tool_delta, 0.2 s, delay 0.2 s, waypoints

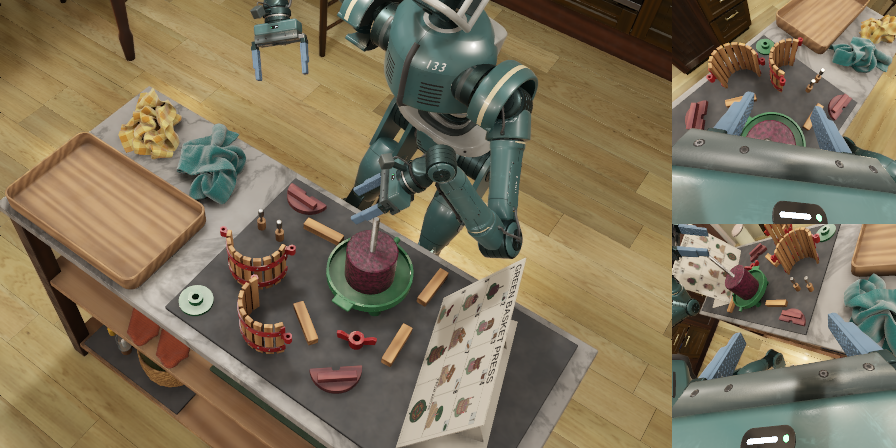R -85 1299 1438, 10 59 -80, -95 30 10, 110. L 99 1302 1033, -75 66 0, 9 10 99, 76. Base. Camera 1594, 3 80 60, 100 -4 0

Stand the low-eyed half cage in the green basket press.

R500500500 L532497595529483467460 B499500500
